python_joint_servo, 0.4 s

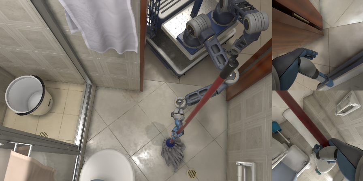R joints 6 91 -74 101 12 -61 -18, 620 -690 449, 10 -100 0, 100 10 -1, 0, tips 29 55 86, 17 34 54, 5 33 54, -8 31 49. L joints -35 46 -10 145 44 -5 -11, 410 49 259, -60 12 -79, -79 -19 58, 81, tips 13 10 103, 18 -89 104, 3 -89 105, -11 -90 102. Torso joints 25. Camera 608 -916 1913, -23 16 -96, 61 79 -1
right.servo_j([0.107, 1.584, -1.294, 1.761, 0.218, -1.070, -0.315])
right.gripper.move(0.000)
right.move_thumb(0.029, 0.055, 0.086)
right.move_index(0.017, 0.034, 0.054)
right.move_middle(0.005, 0.033, 0.054)
right.move_ring(-0.008, 0.031, 0.049)
left.servo_j([-0.616, 0.797, -0.168, 2.524, 0.768, -0.094, -0.189])
left.gripper.move(0.081)
left.move_thumb(0.013, 0.010, 0.103)
left.move_index(0.018, -0.089, 0.104)
left.move_middle(0.003, -0.089, 0.105)
left.move_ring(-0.011, -0.090, 0.102)
torso.move(0.025)

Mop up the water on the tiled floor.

right.servo_j([0.095, 1.565, -1.291, 1.967, 0.203, -1.051, -0.278])
right.move_thumb(0.029, 0.055, 0.085)
right.move_index(0.018, 0.041, 0.049)
right.move_middle(0.004, 0.042, 0.051)
right.move_ring(-0.009, 0.035, 0.047)
